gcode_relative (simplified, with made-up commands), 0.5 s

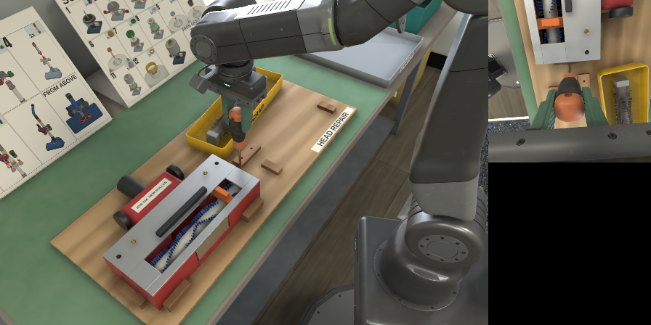R 451 -159 1057, 0 0 -100, 90 -44 0, 32. Base. Camera 306 434 1600, 15 -66 -74, -98 -19 -3

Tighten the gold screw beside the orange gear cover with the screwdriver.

G91 G1 X-0.5 Y-5.6 Z28.3 A-0.2 B-0.2 C23.7 S21.8
